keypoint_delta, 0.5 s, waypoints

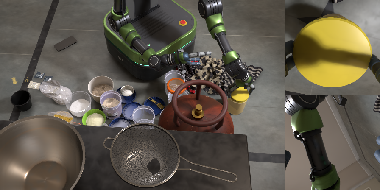R 254 1343 1180, 96 20 18, -26 88 39, 124, tips 0 -71 145, 12 70 146, -12 70 147. L 470 1566 1107, -3 100 0, 100 3 6, 97, tips 0 57 145, 12 -58 146, -12 -57 146. Camera 1708, -3 81 58, 100 4 0

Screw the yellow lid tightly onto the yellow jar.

R500500500501496498499504502t500500500i500500501m500500500 L500502500515501500485501499t500511500i500490500m500490500
